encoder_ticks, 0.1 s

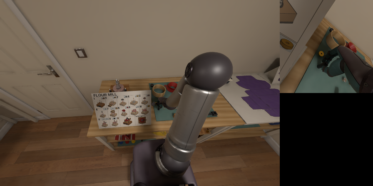R joints 17 26 3 134 -23 -17 11, 441 -56 71, 0 0 -100, 100 -3 0, 10, tips 15 34 124, 24 57 125, 6 59 125, -9 40 61, -21 39 56. Torso joints 727. Base. Camera 19 147 759, 65 -5 -76, -8 -100 0
2242,2342,2080,3571,1787,1850,2176,10,15,34,124,24,57,125,6,59,125,-9,40,61,-21,39,56,727,0,0,2048

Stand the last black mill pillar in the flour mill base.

2268,2307,2108,3572,1763,1886,2199,0,16,43,121,23,52,123,6,55,123,-9,40,59,-21,39,54,727,0,0,2048
